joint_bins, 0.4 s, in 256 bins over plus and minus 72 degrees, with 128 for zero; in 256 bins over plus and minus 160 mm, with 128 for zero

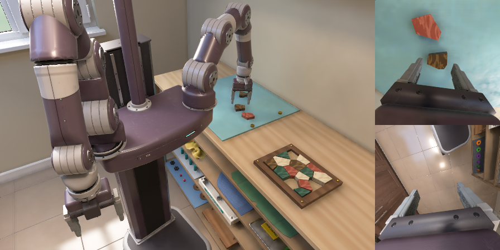R joints 31 -6 31 132 1 23 -17, 247 -301 1068, 0 0 -100, 26 96 0, 94. L joints 108 44 25 87 0 23 29, -65 581 917, 0 0 -100, -69 -72 0, 73. Torso joints 817. Base. Camera 680 -346 1645, -63 48 -60, 62 78 -2

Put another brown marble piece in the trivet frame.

128 128 128 128 128 128 128 255 127 131 129 126 128 125 129 197 128 128 128 128
